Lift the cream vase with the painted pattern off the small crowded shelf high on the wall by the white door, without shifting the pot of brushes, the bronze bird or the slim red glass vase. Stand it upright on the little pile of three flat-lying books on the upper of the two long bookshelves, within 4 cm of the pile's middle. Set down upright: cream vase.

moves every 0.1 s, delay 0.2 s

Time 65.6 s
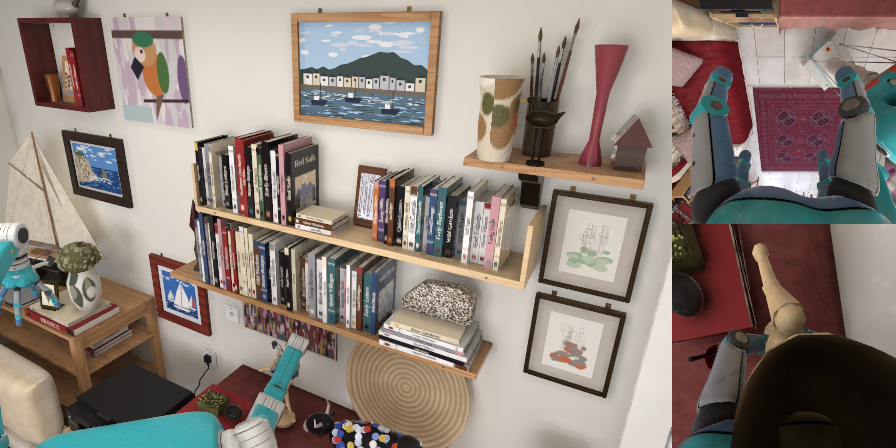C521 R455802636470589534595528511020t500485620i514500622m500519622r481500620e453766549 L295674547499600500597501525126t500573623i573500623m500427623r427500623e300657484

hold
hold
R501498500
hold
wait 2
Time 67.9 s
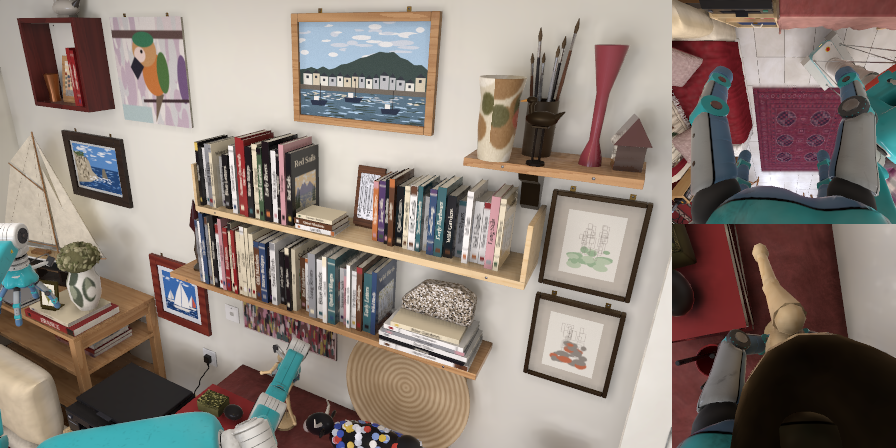C521 R456807637470589534595528511020t500485620i514500622m500519622r481500620e454766549 L295674547499600500597501525126t500573623i573500623m500427623r427500623e300657484

Rt500463501i543500500m500541501r460500502
Rt500482499i524500499m500523499r478500499
Rt500494499i509500499m500508499
Ri501500500
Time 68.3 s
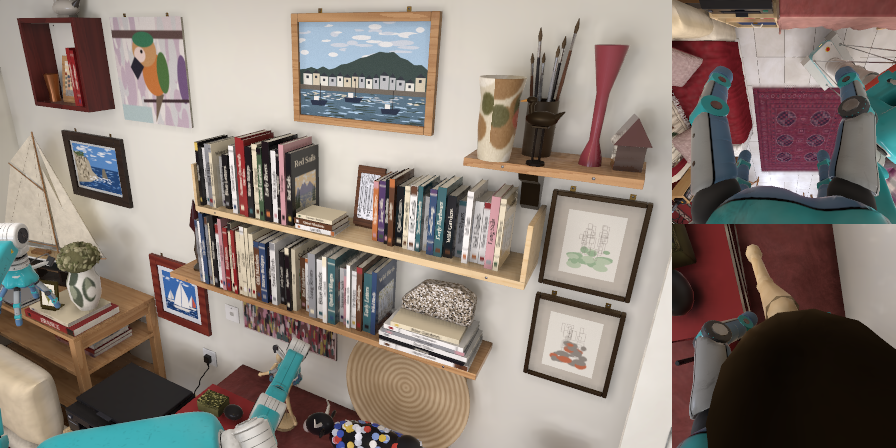C521 R456807637470589534595528511085t500449624i548500624m500548624r451500625e454766549 L295674547499600500597501525126t500573623i573500623m500427623r427500623e300657484

hold
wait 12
R502495498t500492500i508500500m500509500r492500500
R504492496500501500500t500486501i516500500m500517500r484500500
R505489493500503500500t500489501
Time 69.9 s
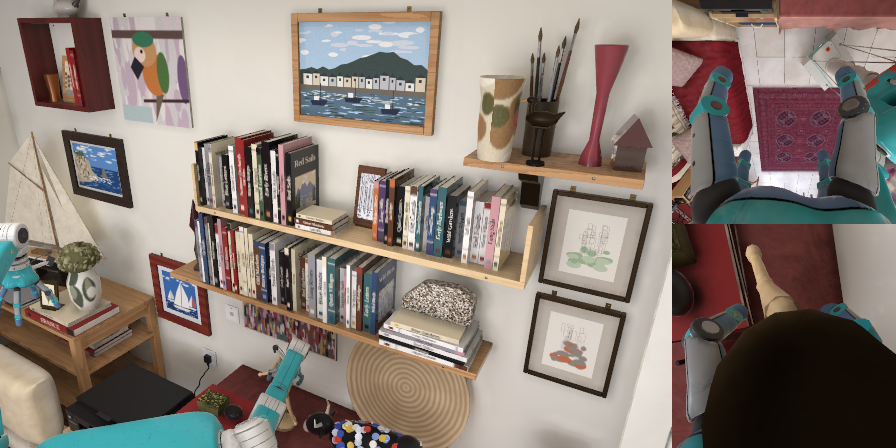C521 R456807637470589534595528511099t500443623i557500623m500556623r443500623e454766549 L295674547499600500597501525126t500573623i573500623m500427623r427500623e300657484

R506485491500504500500t500492499
R507480489501504500500
R507477488501504500500
R506472487501505501500t500499500
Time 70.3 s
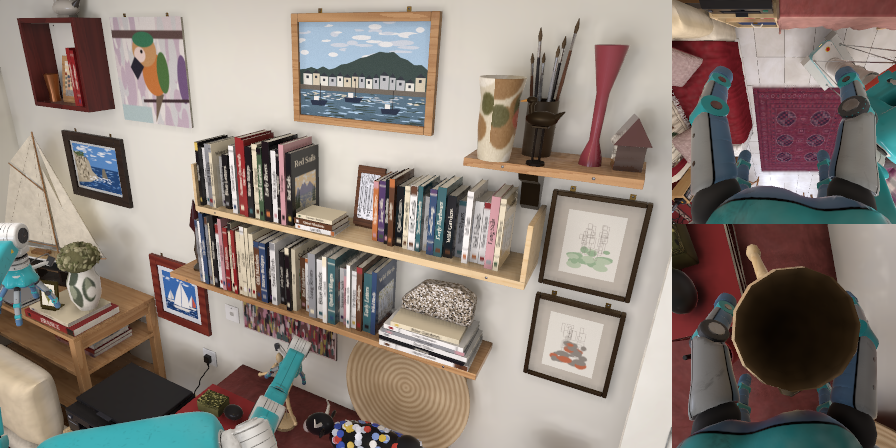C521 R458803635471589535596528508126t500430624i572500623m500573623r428500623e453768547 L295674547499600500597501525126t500573623i573500623m500427623r427500623e300657484

R503467487502505501500
R496463487506503503500
R489461487510502505500
R484462487513502507500
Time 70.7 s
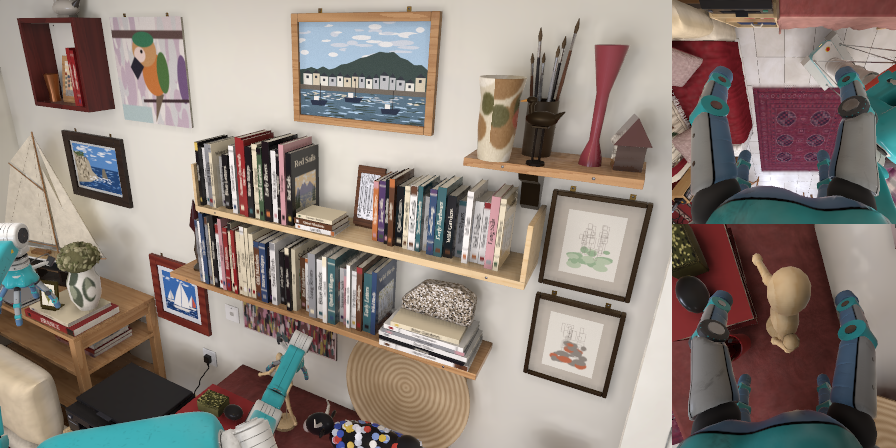C521 R460791630473588539596528502126t500427623i573500623m500573623r427500623e450770546 L295674547499600500597501525126t500573623i573500623m500427623r427500623e300657484

R483462487514501507500
R487460488515501506500
R493458488515502506500
R497457488514503506500
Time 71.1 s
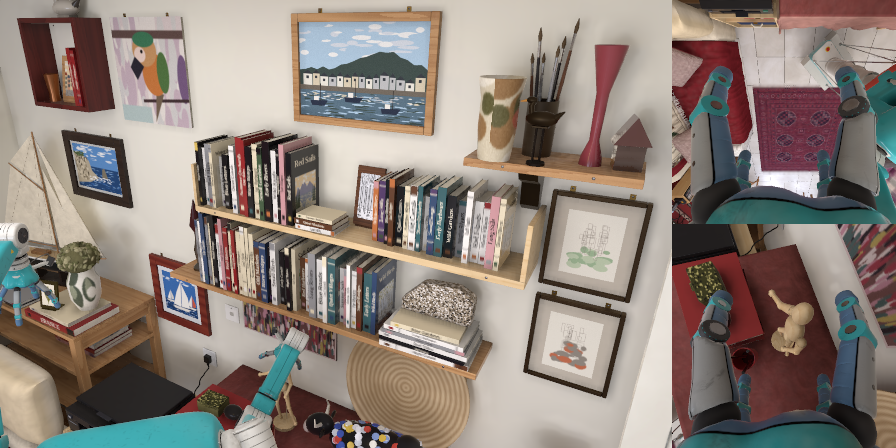C521 R454775625467577555593536505126t500427623i573500623m500573623r427500623e442773542 L295674547499600500597501525126t500573623i573500623m500427623r427500623e300657484

R498457488513504504500
R499459488512504503500
R500463489511504503500
R501468490510504502500
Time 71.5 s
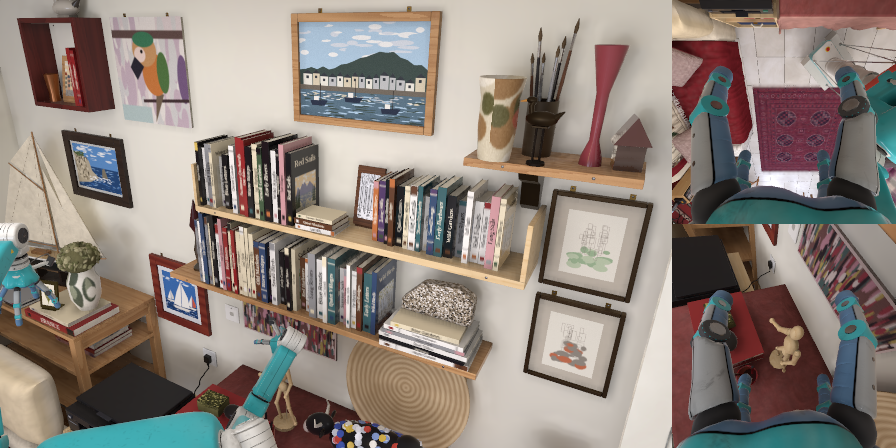C521 R452756620464561571590542510126t500427623i573500623m500573623r427500623e437773541 L295674547499600500597501525126t500573623i573500623m500427623r427500623e300657484

R501472492508503501500
R501477494506502501500
R501483495504502501500
R501490496
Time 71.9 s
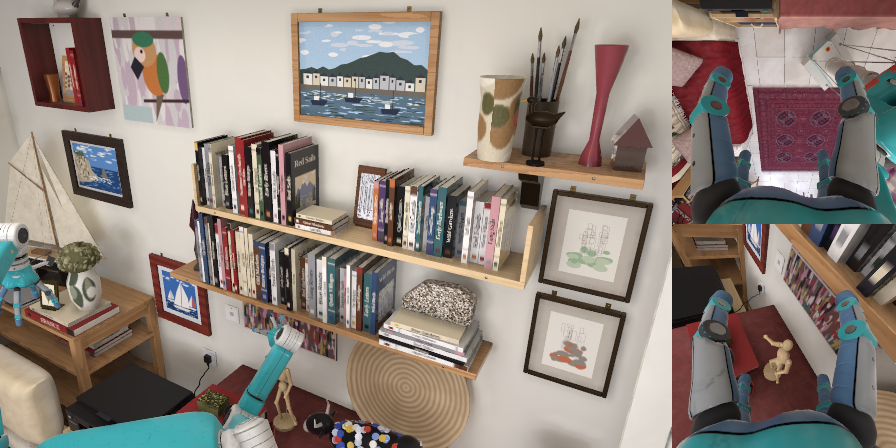C521 R452742616467548581590543511126t500427623i573500623m500573623r427500623e434771542 L295674547499600500597501525126t500573623i573500623m500427623r427500623e300657484

R500496498501500500500
R500498499501500500500
hold
hold
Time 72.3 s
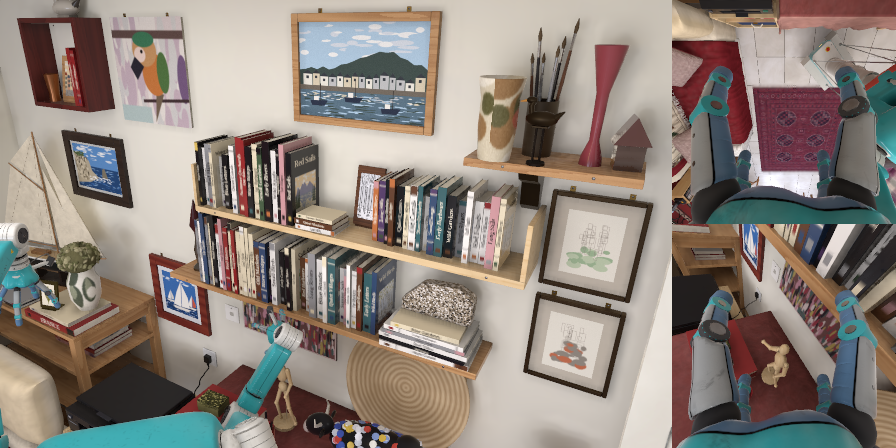C521 R452738615468545583589543511126t500427623i573500623m500573623r427500623e433769542 L295674547499600500597501525126t500573623i573500623m500427623r427500623e300657484

R501496499 L500496499
R501491499e498491500 L500490499e500493500
R500485499e497484499 L501485499e499485498
R500479499e498480498 L500480498e500479498
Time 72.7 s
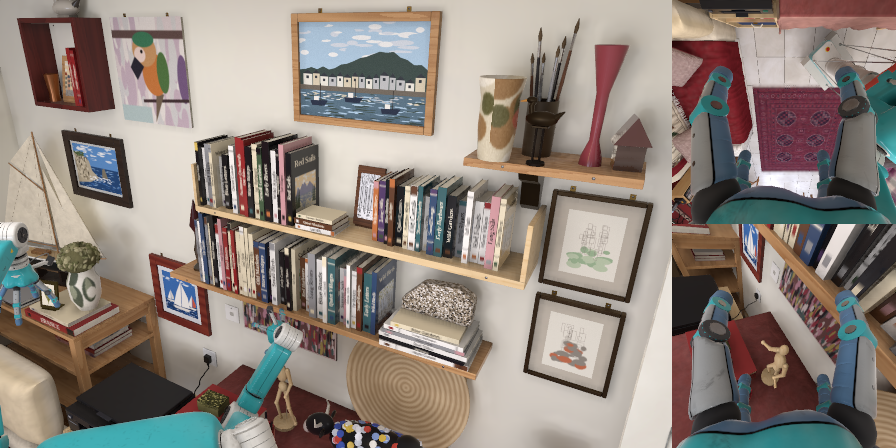C521 R452737615468545584589543511126t500427623i573500623m500573623r427500623e433769542 L295673547499600500597501525126t500573623i573500623m500427623r427500623e300657484

R500476499e500478500 L500476498e502480501
R500472499e500475502 L501471499e510478504
R500473499e500475501 L500473500e510477503
R501476499e499477500 L501475499e502478500
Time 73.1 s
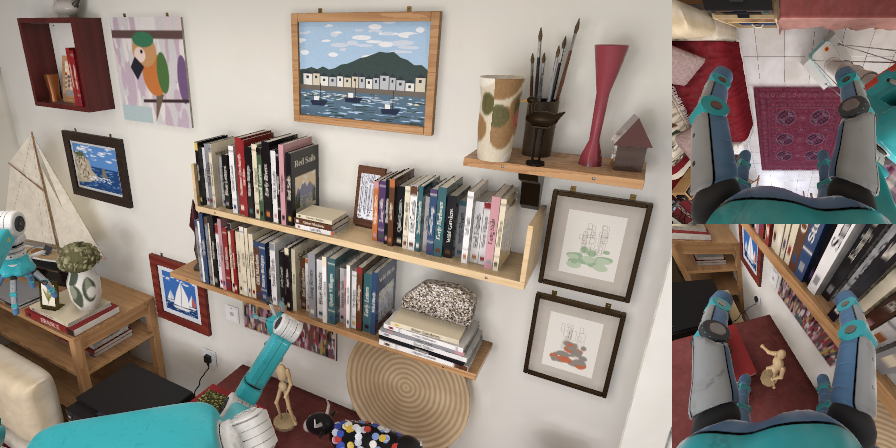C521 R452728615468544584589543511126t500427623i573500623m500573623r427500623e432761543 L295664546499600500597501525126t500573623i573500623m500427623r427500623e300650485

R501477499e500478500 L500476498e501478500
R500477499e500478500 L499477499e502478500
R500477499e500478500 L501476500e501478500
R500477499e499478499 L501477500e499478499
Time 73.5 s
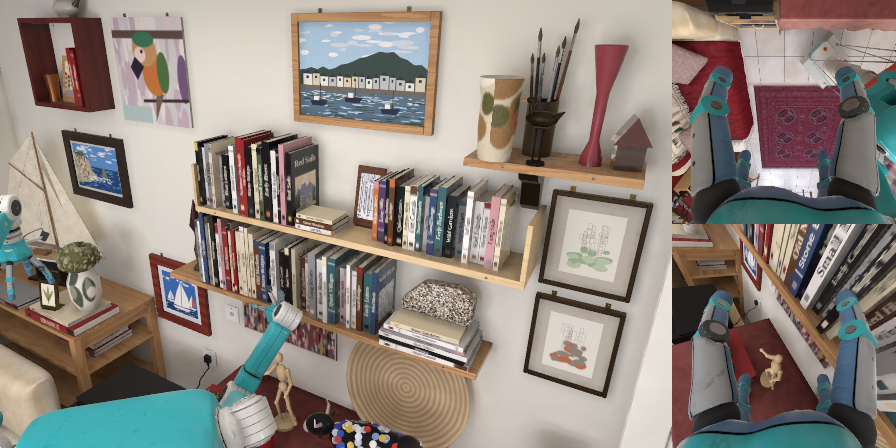C521 R452718615468545584589543511126t500427623i573500623m500573623r427500623e432750543 L295654546499600500597501525126t500573623i573500623m500427623r427500623e303640485

R500477499e499478499 L500477499e498478499
R500475499e500477500 L499476498e501478499
R500476499e500478500 L500476498e501478499
R501476499e500478500 L501476499e502478500
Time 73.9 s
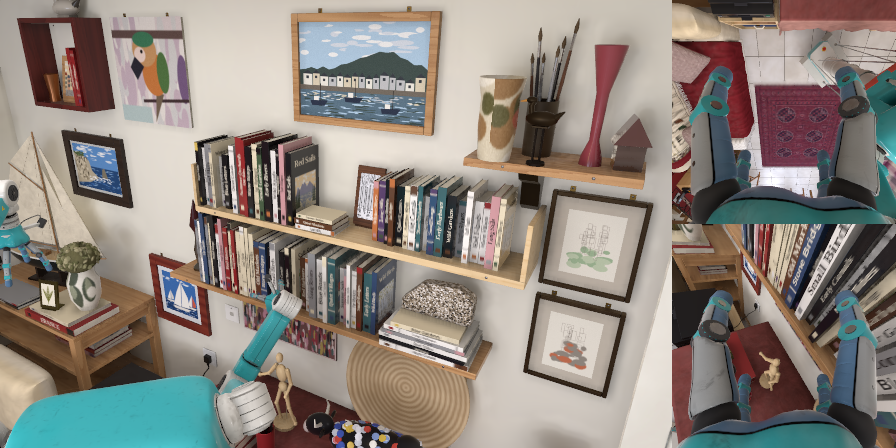C521 R452708615468545584589543511126t500427623i573500623m500573623r427500623e432740542 L295644547499600500597501525126t500573623i573500623m500427623r427500623e303630485

R501478499e499479499 L500478499e498479500
R500477499e499479500 L500477499e500479500
R499477499e499479500 L500477499e500479500
R500477499e499479499 L501477499e498479499
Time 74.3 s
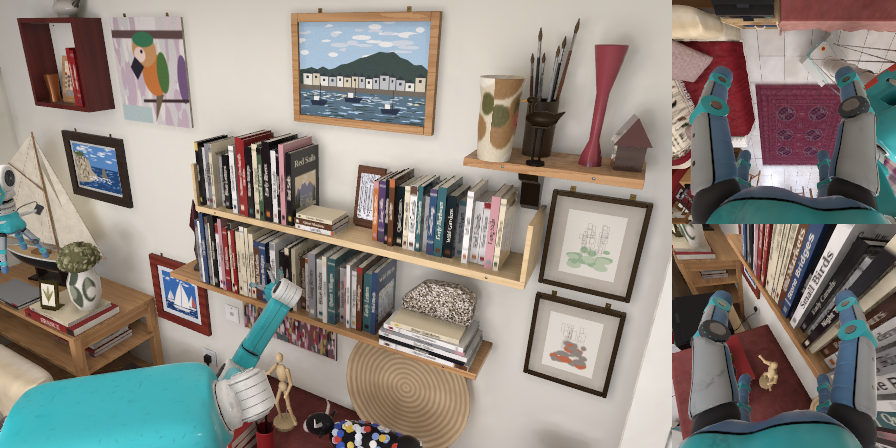C521 R452699615468545584589543511126t500427623i573500623m500573623r427500623e432731543 L295635547499600500597501525126t500573623i573500623m500427623r427500623e303621486

R501480499e499480499 L501479499e492480498
R500483499e499482497 L500483499e491478495
R500488498e499488497 L499488499e495484496
R501494498
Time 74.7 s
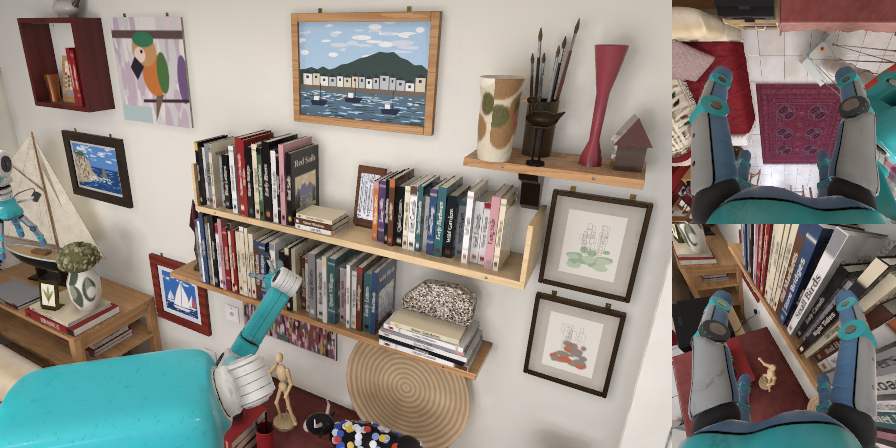C521 R452690615468545584589543511126t500427623i573500623m500573623r427500623e432721542 L295626547499600500597501525126t500573623i573500623m500427623r427500623e302612485

R501498499
hold
hold
L500498498
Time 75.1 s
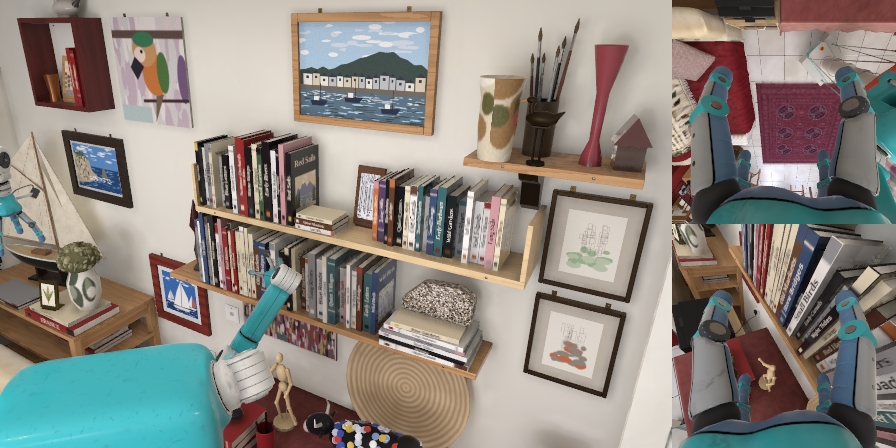C521 R452688615468545584589543511126t500427623i573500623m500573623r427500623e431718541 L295624547499600500597501525126t500573623i573500623m500427623r427500623e301607484

hold
Ri503500499r497500499
Ri510500495r490500495
Ri516500491r486500493
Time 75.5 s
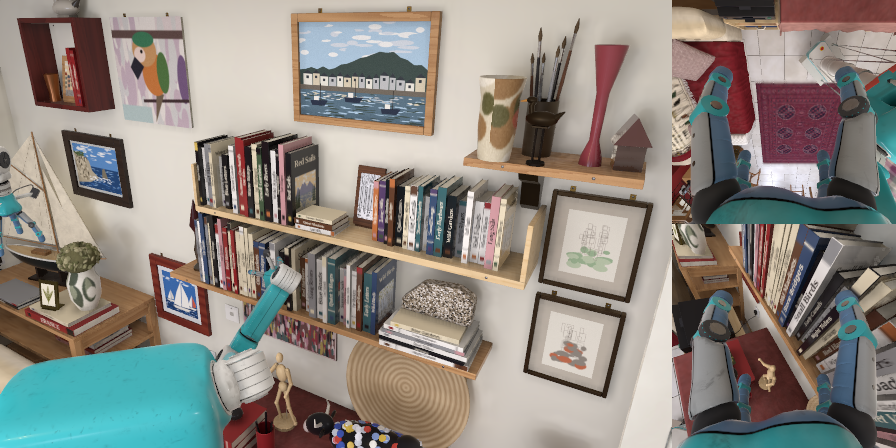C521 R452688615468545584589543511126t500427623i573500623m500573623r427500623e431718542 L295624547499600500597501525126t500573623i573500623m500427623r427500623e301608484

Ri514500491r483500489
Ri514500490r486500490
Ri510500492
Rr494500495
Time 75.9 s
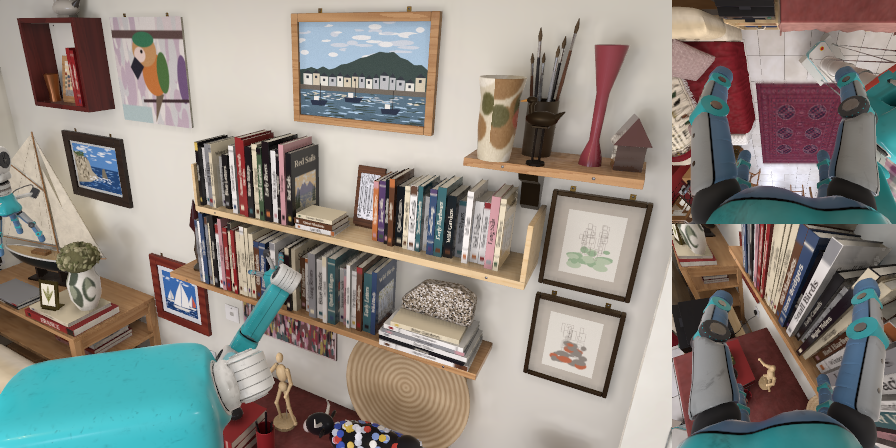C521 R452688615468545584589543511126t500427623i588500615m500573623r411500614e431718542 L295624547499600500597501525126t500573623i573500623m500427623r427500623e301608484

Rr497500497
Rr497500497
R502493498501501500500
R505486496503502501500
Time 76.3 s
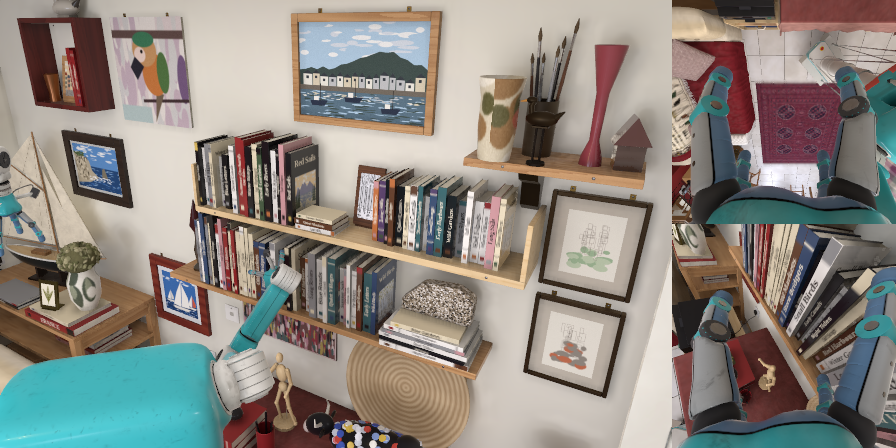C521 R452688615468545584589543511126t500427623i596500608m500573623r406500610e432718542 L295624547499600500597501525126t500573623i573500623m500427623r427500623e301608484

R508478493505503501500
R510473492506504501500
R513466491508505500500
R516461489510506500500
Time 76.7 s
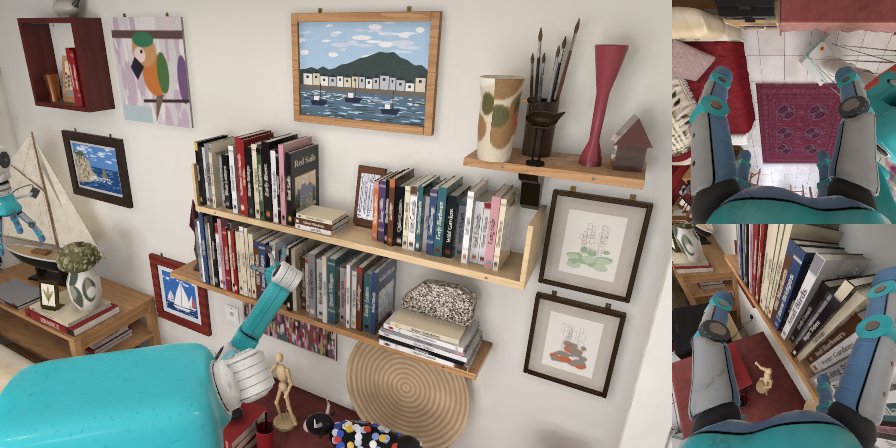C521 R455681614470540587589544510126t500427623i596500608m500573623r404500608e432717543 L295624547499600500597501525126t500573623i573500623m500427623r427500623e301608484

R520457487511506500500
R522456487511507500500
R523455487510508500500
R524455486510508499500
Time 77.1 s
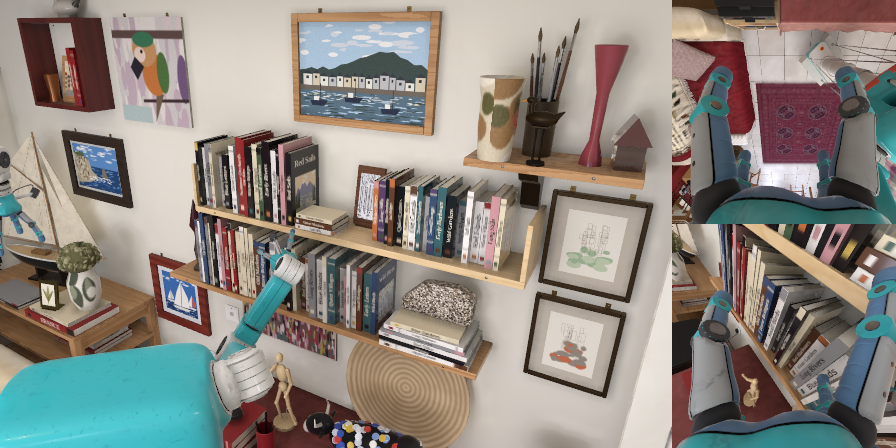C521 R462665609478527594590542509126t500427623i596500608m500573623r404500608e434711547 L295624547499600500597501525126t500573623i573500623m500427623r427500623e301608484

R525456486511509499500
R526458486511509499500
R528458486510509498500
R529458486510509497500
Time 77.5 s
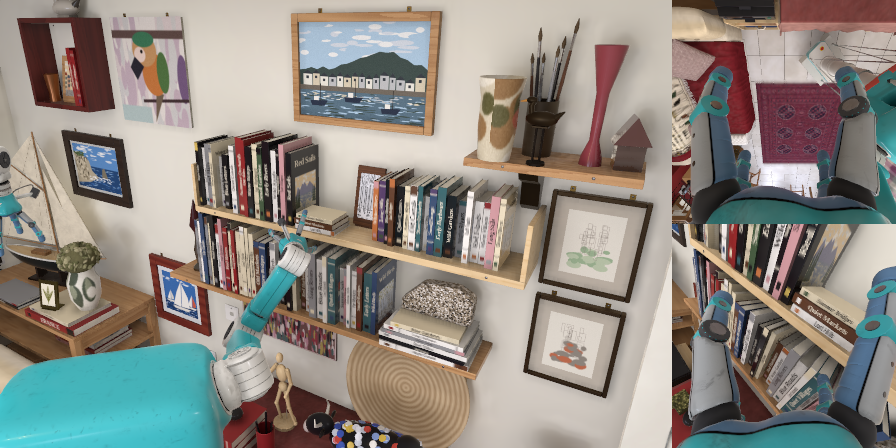C521 R473646604491512599591541504126t500427623i596500608m500573623r404500608e439701552 L295624547499600500597501525126t500573623i573500623m500427623r427500623e301608484

R530460486509509497500
R531461487509509497500
R533462487509510497500
R534463486509510497500
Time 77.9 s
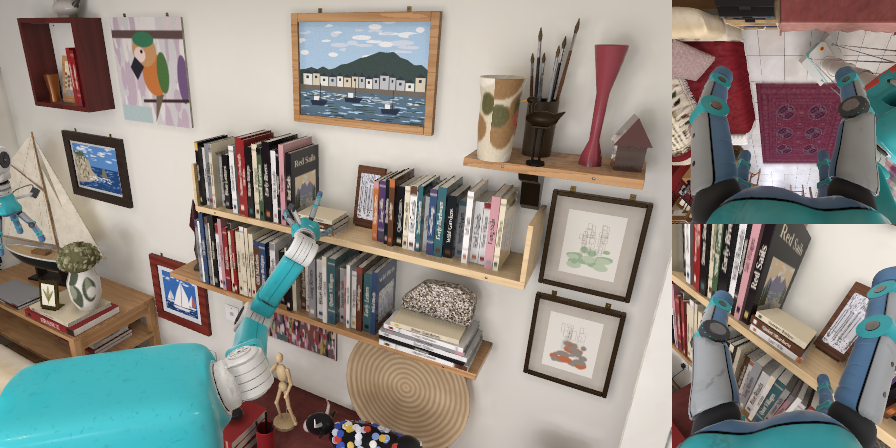C521 R486628599504498600593537497126t500427623i596500608m500573623r404500608e446692556 L295624547499600500597501525126t500573623i573500623m500427623r427500623e301608484

R535464486508510497500
R536465486508510496500
R536466485507510496500
R536466483506511496500
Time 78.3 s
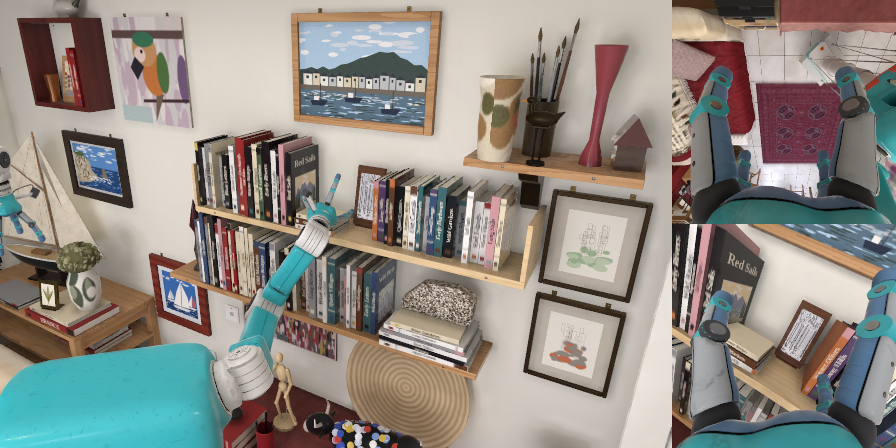C521 R501612593518485597593534487126t500427623i596500608m500573623r404500608e455682558 L295624547499600500597501525126t500573623i573500623m500427623r427500623e301608484

R536467482506511496500
R536468480506511496500
R537469479505511496500
R536469478504512495500
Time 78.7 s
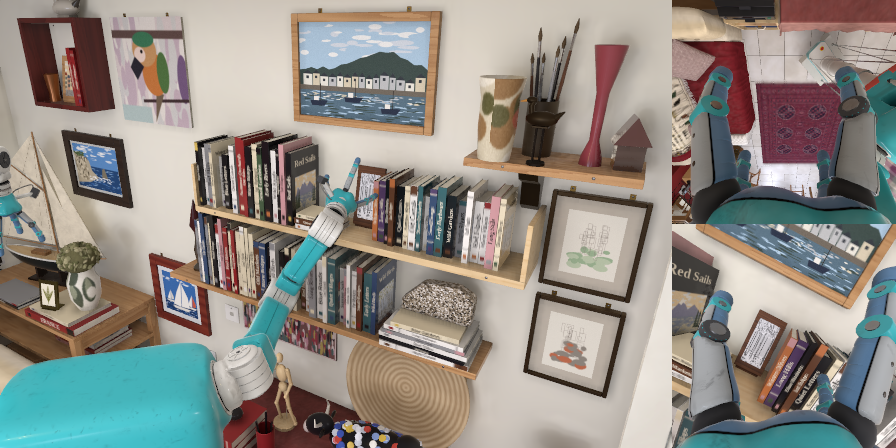C521 R517598587532475591592530476126t500427623i596500608m500573623r404500608e465673558 L295624547499600500597501525126t500573623i573500623m500427623r427500623e301608484

R536471477503512495500
R537472476503512496500
R538473476503512496500e526485489
R539475476503512495500e528487487
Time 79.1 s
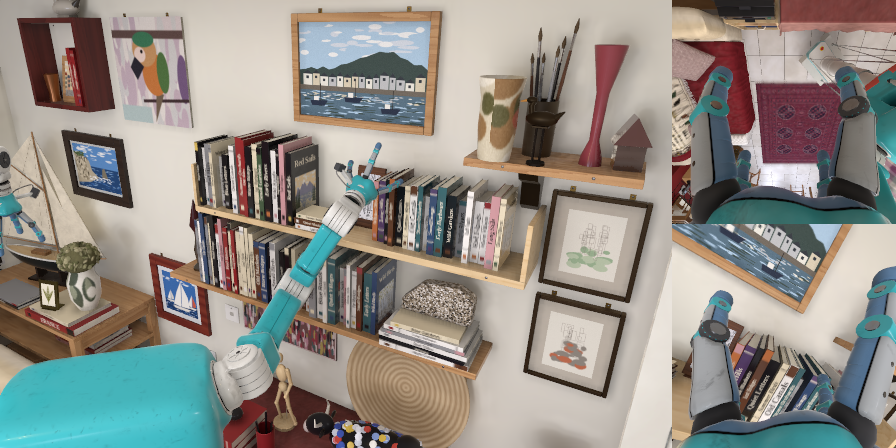C521 R533586577545468583589525461126t500427623i596500608m500573623r404500608e476664555 L295624547499600500597501525126t500573623i573500623m500427623r427500623e301608484

R541478476501512495500
R542480478500512495500
R543481478500513494500
R543482479499513494500
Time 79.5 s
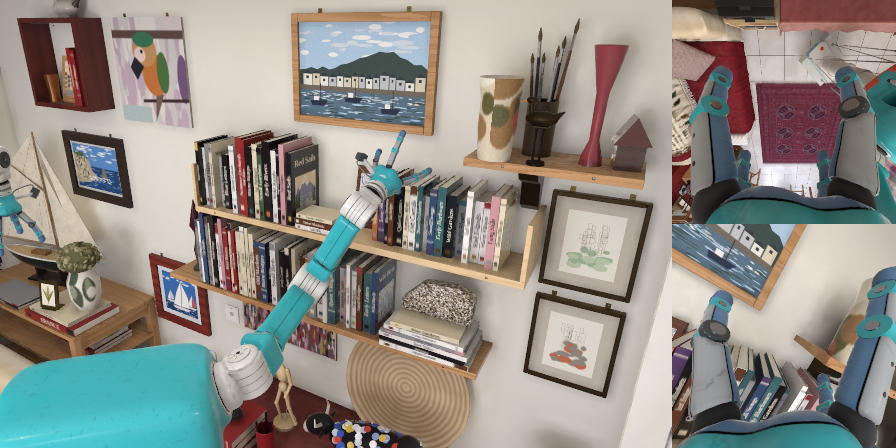C521 R551576567557463573582520446126t500427623i596500608m500573623r404500608e488658550 L295624547499600500597501525126t500573623i573500623m500427623r427500623e301608485

R543484480498513494500
R540487482498512495500
R535489484498511495500
R531491486498510496500
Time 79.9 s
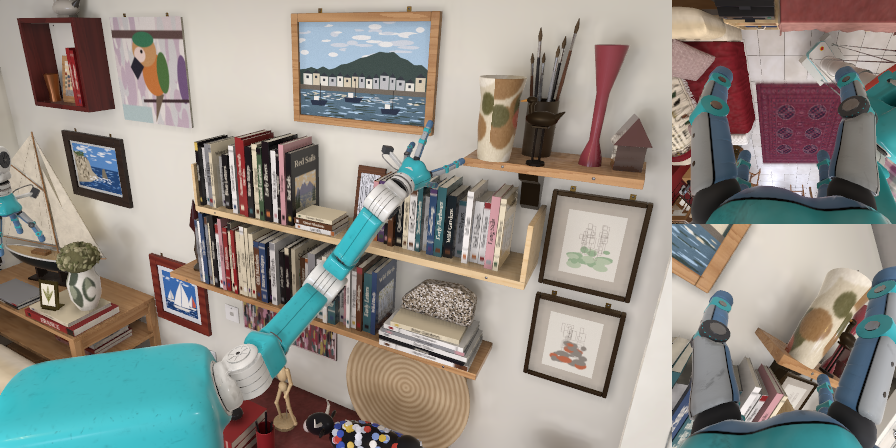C521 R570569559567459562571512431126t500427623i596500608m500573623r404500608e498652542 L295624547499600500597501525126t500573623i573500623m500427623r427500623e301608485

R527493489498508496500
R522494491498506497500
R517495492498505498500
R512497493499504499500
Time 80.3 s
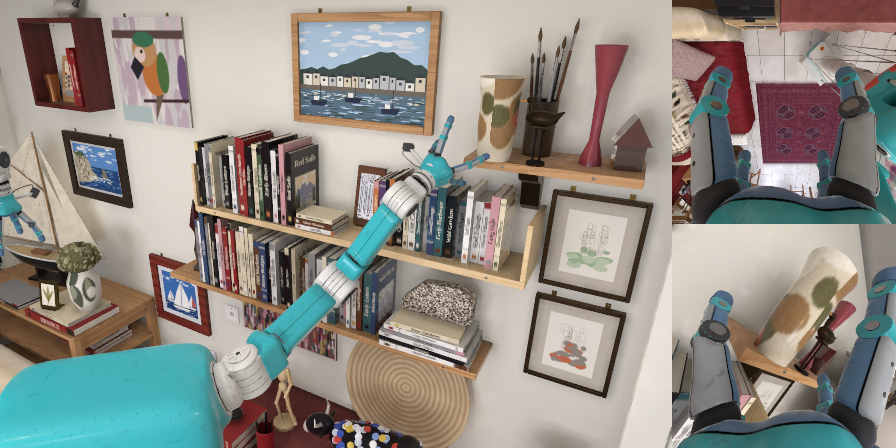C521 R583566554572456554562506422126t500427623i596500608m500573623r404500608e506649535 L295624547499600500597501525126t500573623i573500623m500427623r427500623e301608485

R507498496499502499500
hold
hold
hold
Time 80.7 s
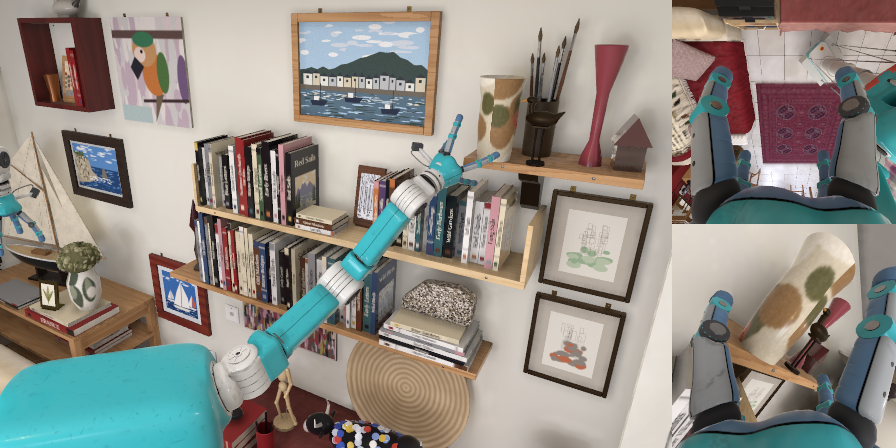C521 R588565552574456552558503419126t500427623i596500608m500573623r404500608e508648532 L295624547499600500597501525126t500573623i573500623m500427623r427500623e301608485

R505498503
R511498507
R517499510
R521499512
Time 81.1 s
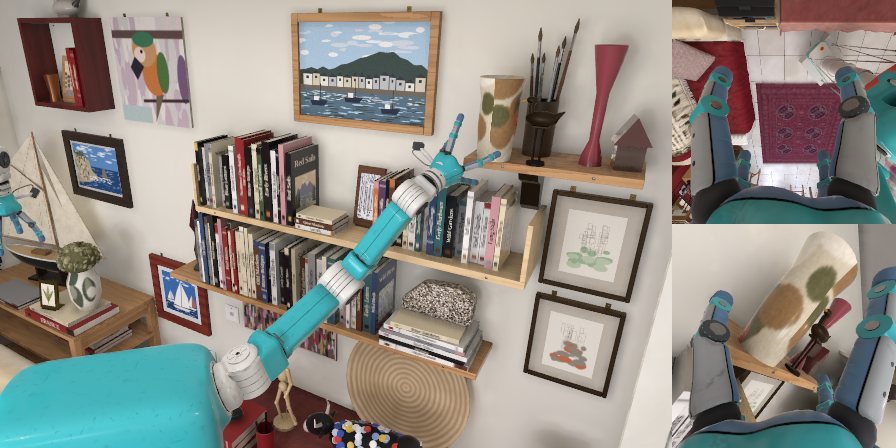C521 R589565553574456552559503419126t500427623i596500608m500573623r404500608e509647531 L295624547499600500597501525126t500573623i573500623m500427623r427500623e301608485

R521498514
R520498513
R518498511
R516498509
